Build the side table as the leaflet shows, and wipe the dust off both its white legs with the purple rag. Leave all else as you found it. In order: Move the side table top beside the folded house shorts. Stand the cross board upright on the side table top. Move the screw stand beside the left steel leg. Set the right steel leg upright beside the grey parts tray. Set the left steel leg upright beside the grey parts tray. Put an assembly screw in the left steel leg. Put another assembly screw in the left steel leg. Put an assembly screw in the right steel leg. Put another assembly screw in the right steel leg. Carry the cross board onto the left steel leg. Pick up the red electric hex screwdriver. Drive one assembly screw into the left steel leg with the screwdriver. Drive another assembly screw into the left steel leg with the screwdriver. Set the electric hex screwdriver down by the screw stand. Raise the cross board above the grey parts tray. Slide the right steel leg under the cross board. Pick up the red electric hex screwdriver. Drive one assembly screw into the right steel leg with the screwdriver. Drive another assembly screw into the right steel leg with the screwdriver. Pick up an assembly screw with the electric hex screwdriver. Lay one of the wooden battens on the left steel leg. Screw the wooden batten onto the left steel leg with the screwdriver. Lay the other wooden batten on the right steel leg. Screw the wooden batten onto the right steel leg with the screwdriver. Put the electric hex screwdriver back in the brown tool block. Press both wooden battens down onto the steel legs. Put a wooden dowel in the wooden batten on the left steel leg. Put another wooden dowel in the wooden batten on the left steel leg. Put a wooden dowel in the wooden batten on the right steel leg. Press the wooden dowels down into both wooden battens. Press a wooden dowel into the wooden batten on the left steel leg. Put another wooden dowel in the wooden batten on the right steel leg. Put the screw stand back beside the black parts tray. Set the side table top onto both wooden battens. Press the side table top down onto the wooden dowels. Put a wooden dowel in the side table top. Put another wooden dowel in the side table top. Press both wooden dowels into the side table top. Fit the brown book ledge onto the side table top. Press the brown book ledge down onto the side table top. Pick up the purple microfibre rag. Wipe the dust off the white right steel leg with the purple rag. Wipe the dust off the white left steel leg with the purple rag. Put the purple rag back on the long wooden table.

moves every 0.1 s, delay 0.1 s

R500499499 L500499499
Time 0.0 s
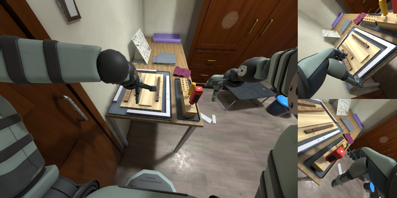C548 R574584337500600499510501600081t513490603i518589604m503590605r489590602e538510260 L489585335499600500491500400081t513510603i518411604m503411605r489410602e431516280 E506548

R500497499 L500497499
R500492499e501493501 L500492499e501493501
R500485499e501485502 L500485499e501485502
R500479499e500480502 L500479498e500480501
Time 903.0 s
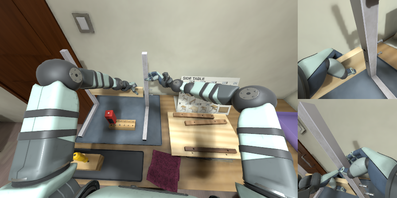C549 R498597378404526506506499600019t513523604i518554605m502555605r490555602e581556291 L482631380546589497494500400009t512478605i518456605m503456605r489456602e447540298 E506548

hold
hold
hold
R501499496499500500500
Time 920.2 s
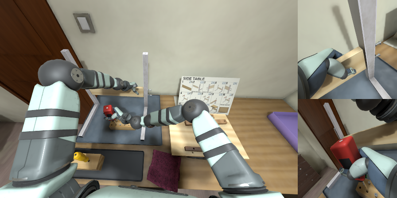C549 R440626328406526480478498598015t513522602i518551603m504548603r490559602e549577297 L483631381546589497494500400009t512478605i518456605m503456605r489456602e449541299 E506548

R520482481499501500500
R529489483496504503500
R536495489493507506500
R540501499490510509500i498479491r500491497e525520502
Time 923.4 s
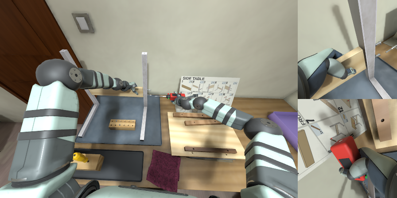C549 R549636381479503598499600497014t513523602i518551603m504548603r490558601e604585281 L482631380546589497494500400009t512478605i518456605m503456605r489456602e447540298 E506548

Rm500490496r501490496
hold
R501500497499500500500 L502499497
hold
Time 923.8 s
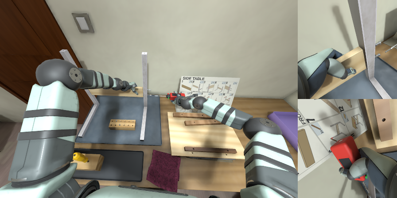C549 R550636381479503598499600497014t513523602i518551603m503549603r490558601e604585282 L482631380546589497494500400009t512478605i518456605m503456605r489456602e447540298 E506548

hold
hold
hold
L503499497
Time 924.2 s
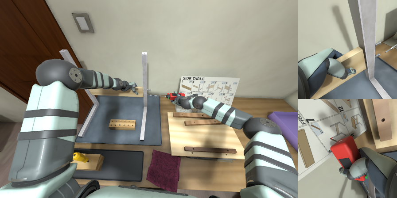C549 R549636381479504598499600496014t513523602i518551603m503549603r490558601e603585282 L482631380546589497494500400009t512478605i518456605m503456605r489456602e447540298 E506548

hold
L504499497
L505498497
L506498497
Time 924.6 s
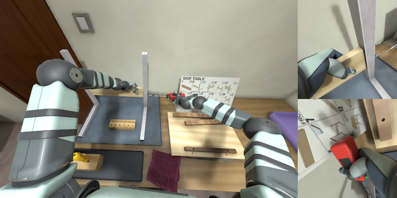C549 R550636381479504598499600496014t513523602i518551603m503549603r490558601e604585282 L482631380546589497494500400009t512478605i518456605m503456605r489456602e447540298 E506548

hold
hold
hold
Rt504540479m501489495r500491497
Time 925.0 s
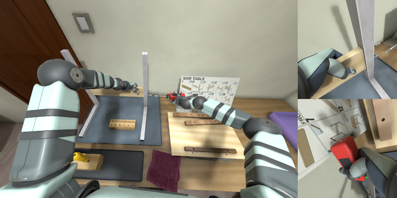C549 R550636381479504598499600496014t513523602i518551603m503549603r490558601e604585282 L483631380546589497494500400009t512478605i518456605m503456605r489456602e448540298 E506548

hold
hold
hold
hold
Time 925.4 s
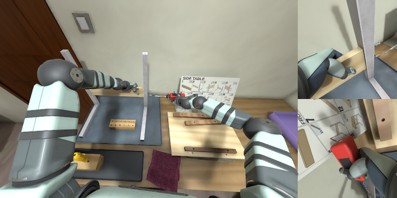C549 R550636381479504598499600496014t513523602i518551603m502548603r489558601e604585282 L483631380546589497494500400009t512478605i518456605m503456605r489456602e448540298 E506548

hold
hold
R498500498 L503499497
R494500499500501500500
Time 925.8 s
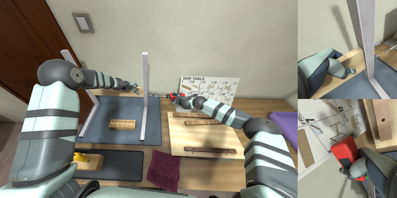C549 R549636381479504598499600496014t513523602i518551603m502548603r489558601e603585282 L483631380546589497494500400009t512478605i518456605m503456605r489456602e448540298 E506548

R493501500500502500500
R494501500
R497500498
hold
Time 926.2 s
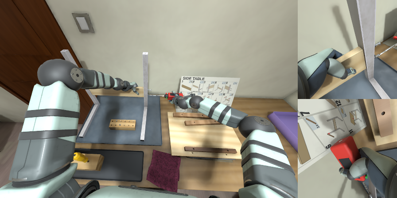C549 R546637382481503598499600496014t513523602i518551603m502548603r489558601e601585284 L483631380546589497494500400009t512478605i518456605m503456605r489456602e448540298 E506548

hold
R502500498
hold
hold
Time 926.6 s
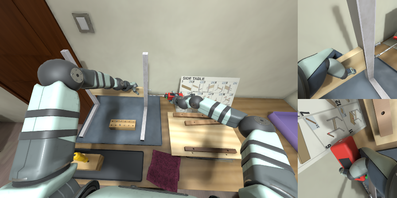C549 R546637382481503598499600496014t513523602i518551603m502548603r489558601e601585284 L483631380546589497494500400009t512478605i518456605m503456605r489456602e448540298 E506548

hold
hold
hold
hold
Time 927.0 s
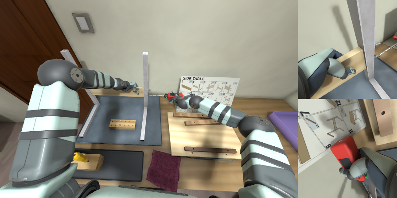C549 R546637382481503598499600496014t513523602i518551603m502548603r489558601e601585284 L483631380546589497494500400009t512478605i518456605m503456605r489456602e448540298 E506548

hold
Rt503540479i499479492m502488495
hold
hold
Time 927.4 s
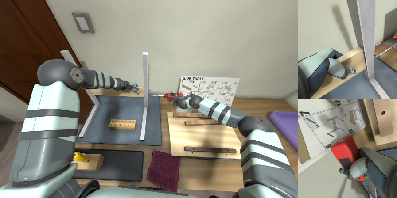C549 R546637382481503598499600496015t512523602i516552604m503548603r489558601e601585284 L483631380546589497494500400009t513478605i518456605m503456605r489456602e448540298 E506548

Rt504539479i501477490m500490495r501490496
hold
hold
hold
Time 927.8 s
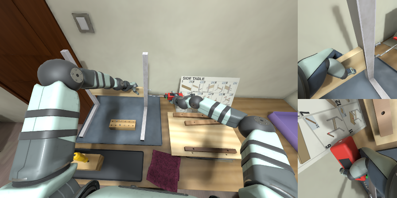C549 R546637382481503598499600496014t511523602i518551603m503548603r489558601e601585284 L483631380546589497494500400009t513478605i518456605m503456605r489456602e448540298 E506548

hold
hold
hold
hold
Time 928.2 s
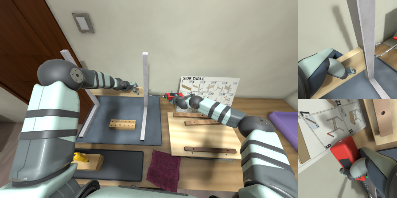C549 R546637382481503598499600496014t511523602i518551603m503548603r489558601e601585284 L483631380546589497494500400009t513478605i518456605m503456605r489456602e448540298 E506548

hold
hold
R501500497500501501500
R501500498500502503500
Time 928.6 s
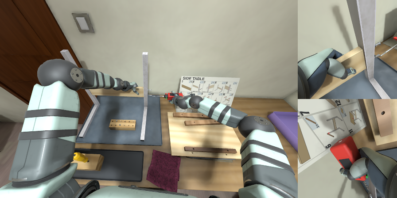C549 R546637382481503598498600496014t511523602i518551603m503548603r489558601e601585284 L483631380546589497494500400009t513478605i518456605m503456605r489456602e448540298 E506548

R502500498
hold
hold
hold
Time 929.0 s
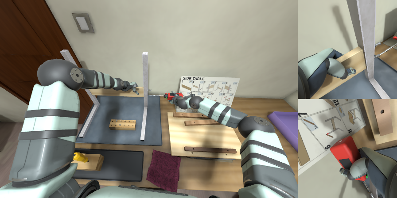C549 R546637382482503598496600496014t511523602i518551603m503548603r489558601e601586284 L483631380546589497494500400009t513478605i518456605m503456605r489456602e448540298 E506548

hold
Rt506539479i499479491m501489495
hold
hold
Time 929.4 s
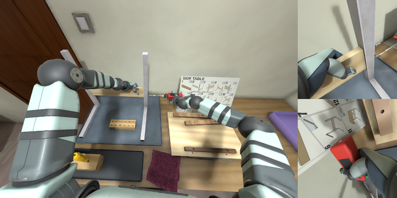C549 R546637382482503598496600496014t511523602i517552603m504548603r489558601e601586284 L483631380546589497494500400009t513478605i518456605m503456605r489456602e448540298 E506548

hold
hold
hold
hold
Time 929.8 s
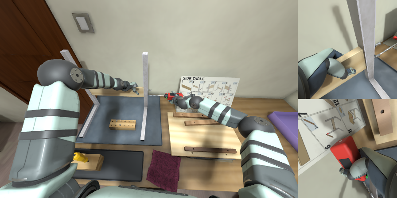C549 R546637382482503598496600496014t512523602i517552603m504548603r489558601e601586284 L483631380546589497494500400009t513478605i518456605m503456605r489456602e448540298 E506548

hold
hold
hold
hold
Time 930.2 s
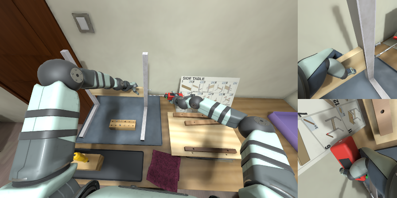C549 R546637382482503598496600496014t512523602i517552603m504548603r489558601e601586284 L483631380546589497494500400009t513478605i518456605m503456605r489456602e448540298 E506548

hold
hold
hold
hold
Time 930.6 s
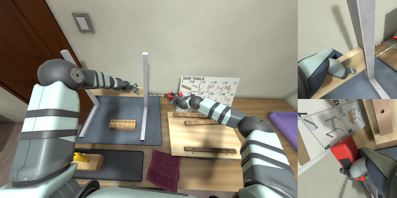C549 R546637382482503598496600496014t512523602i517552603m504548603r489558601e601586284 L483631380546589497494500400009t513478605i518456605m503456605r489456602e448540298 E506548

R501500497
hold
R501501498
R501502498
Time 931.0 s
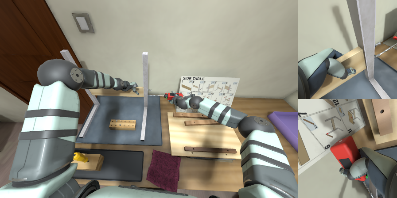C549 R546637382482503598496600497014t512523602i517552603m504548603r489558601e601586284 L483631380546589497494500400009t513478605i518456605m503456605r489456602e448540298 E506548

hold
R500501497
R499500497
R498500497t507539479
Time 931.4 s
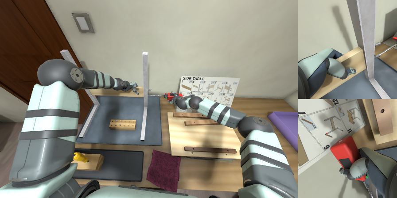C549 R546638382482503598496600496014t512523602i517552603m504548603r489558601e600586284 L483631380546589497494500400009t513478605i518456605m503456605r489456602e448540298 E506548

hold
R499500498 Lt507451468i498523487
hold
hold
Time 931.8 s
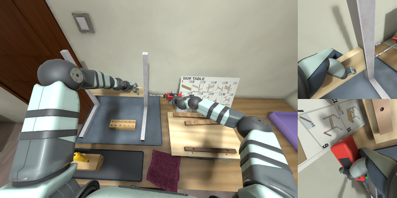C549 R545638382482503598496600496014t513523602i517552603m504548603r489557600e600586284 L483631380546589497494500400009t513478605i517456605m503456605r489456602e448540298 E506548

hold
hold
hold
hold
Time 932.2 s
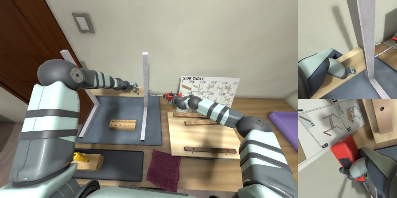C549 R545638382482503598496600496014t513523602i517552603m504548603r489557600e600586284 L483631380546589497494500400009t513478605i517456605m503456605r489456602e448540298 E506548

hold
hold
hold
hold
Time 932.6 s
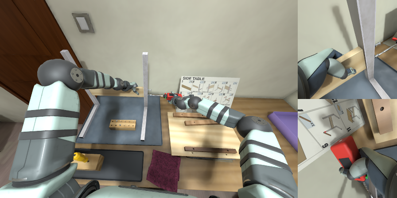C549 R545638382482503598496600496014t513523602i517552603m504548603r489557600e600586284 L483631380546589497494500400009t513478605i517456605m503456605r489456602e448540298 E506548

hold
R501498497500500499500
R501497496500500498500
R500497497t504539480m500490496
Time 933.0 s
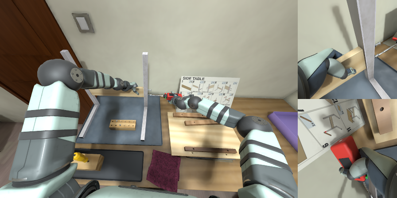C549 R544637382482503598498600497014t513523602i517552603m504548603r489557600e600586284 L483631380546589497494500400009t513478605i517456605m503456605r489456602e448540298 E506548

R500498497
R499499497
R498500498
R497500498
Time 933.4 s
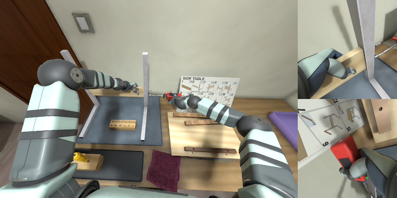C549 R543637382482503598498600497014t513523602i517552603m503548603r489557600e599585285 L483631380546589497494500400009t513478605i517456605m503456605r489456602e448540298 E506548

R498500498
R498500497 L503499497
R498500497 L504499497
R497499498 L505499497
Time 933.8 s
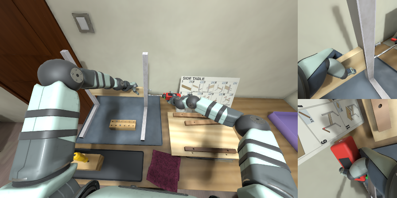C549 R542637382482503598498600497014t513523602i517552603m503548603r489557600e598586285 L483631380546589497494500400009t512478605i517456605m503456605r489456602e448540298 E506548

R498499498 L506498497
R498499498 L507498497
R497500498 L508499497
hold
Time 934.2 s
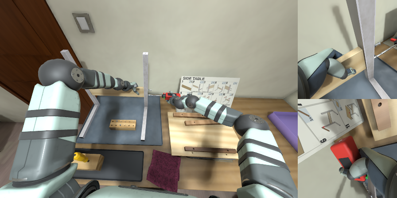C549 R542637382483503598498600497014t513523602i517552603m503548603r489557600e598586286 L484631380545589497494500400009t512478605i517456605m503457605r489456602e449540299 E506548

hold
R496499497e477507512
R496499497e477507512
R496499497499499500500
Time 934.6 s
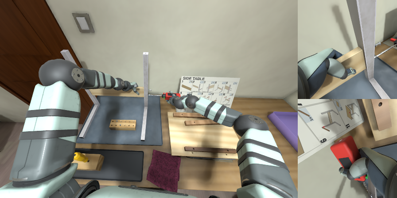C549 R542637382483503598499600497014t513523602i517552603m503548603r489557600e598586286 L484631380545589497495500400009t512478605i517456605m503457605r489456602e449540298 E506548

Rt503539480i500479492m501489495
hold
hold
Rt503539480i501478491
